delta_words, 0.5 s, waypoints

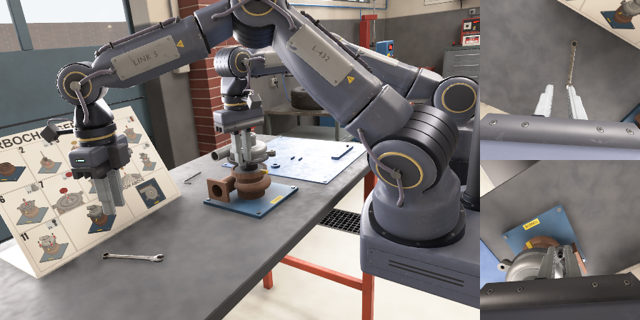R -19 257 792, 0 100 0, -86 0 -52, 13. L -264 256 579, 0 100 1, 21 -1 98, 22. Base. Camera 394, -3 32 95, 100 10 0

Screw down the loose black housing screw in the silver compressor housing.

R right 3 away 4 ccw 36 close 7 B500500500
